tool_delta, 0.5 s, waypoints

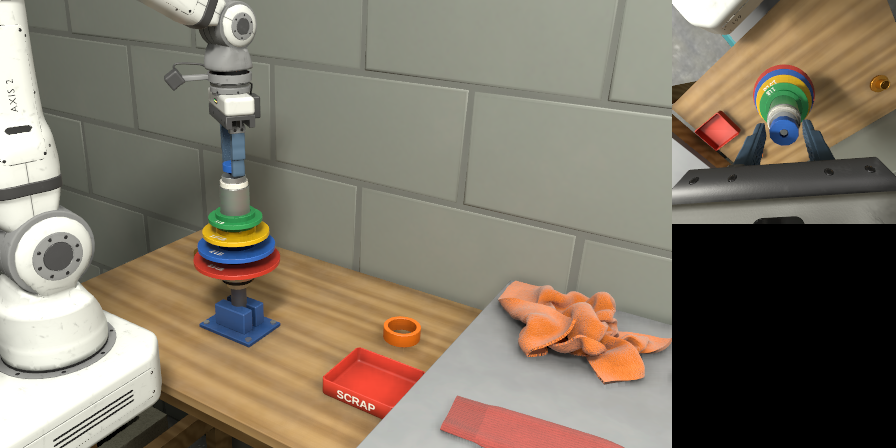R -164 330 1046, 0 100 0, -40 0 92, 46. Camera 643, 1 38 92, 100 -2 0

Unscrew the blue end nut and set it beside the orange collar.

R500500500500500632500
